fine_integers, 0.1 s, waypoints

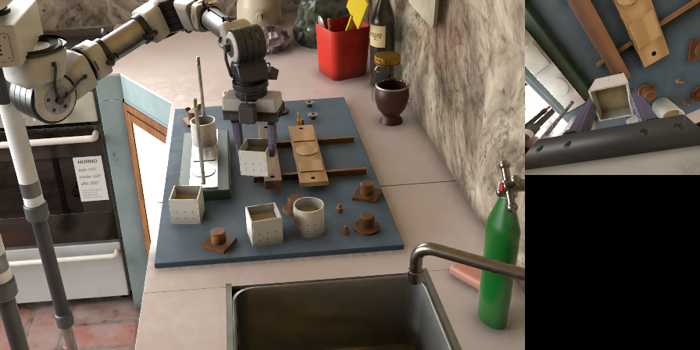R 671 -110 120, 2 2 -100, 95 -31 1, 57. Base. Camera 641 -1421 767, 3 88 -48, 100 -6 -6
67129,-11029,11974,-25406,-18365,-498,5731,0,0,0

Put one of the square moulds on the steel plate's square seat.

66540,-9097,12707,-24924,-19050,-675,4889,-78,-9,2
